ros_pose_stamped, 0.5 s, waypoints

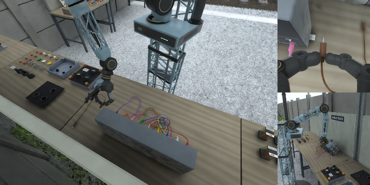R 640 29 158, 56 19 -81, 41 -91 7, 6, tips 0 -17 158, 30 99 174, 0 12 161, -30 100 174. Camera 781 546 855, -43 -46 -78, -70 71 -3
pose: {position: {x: 0.6400, y: 0.0290, z: 0.1581}, orientation: {x: -0.927, y: -0.209, z: -0.309, w: 0.034}}
gripper: {position: 0.0057}
thumb: {thumb_x: 0.0000, thumb_y: -0.0170, thumb_z: 0.1584}
index: {index_x: 0.0303, index_y: 0.0993, index_z: 0.1739}
middle: {middle_x: 0.0000, middle_y: 0.0121, middle_z: 0.1609}
ring: {ring_x: -0.0303, ring_y: 0.0996, ring_z: 0.1741}

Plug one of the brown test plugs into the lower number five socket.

pose: {position: {x: 0.5518, y: 0.1027, z: 0.1852}, orientation: {x: -0.934, y: -0.168, z: -0.310, w: 0.056}}
gripper: {position: 0.0000}
thumb: {thumb_x: 0.0000, thumb_y: -0.0013, thumb_z: 0.1485}
index: {index_x: 0.0303, index_y: 0.0989, index_z: 0.1745}
middle: {middle_x: 0.0000, middle_y: -0.0114, middle_z: 0.1455}
ring: {ring_x: -0.0303, ring_y: 0.0993, ring_z: 0.1736}
